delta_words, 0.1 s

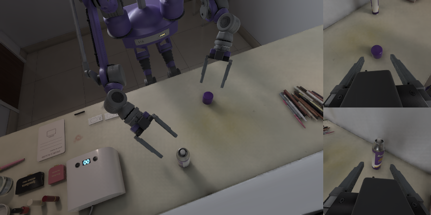R -60 591 183, 70 50 -52, -59 0 -80, 80. L 142 618 463, -28 71 -65, -92 0 40, 80. Camera 1451, -11 86 49, 99 13 0

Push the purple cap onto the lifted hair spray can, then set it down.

R right 7 down 5 near 6 tipaway 0 L left 2 down 6 near 7 tipaway 0
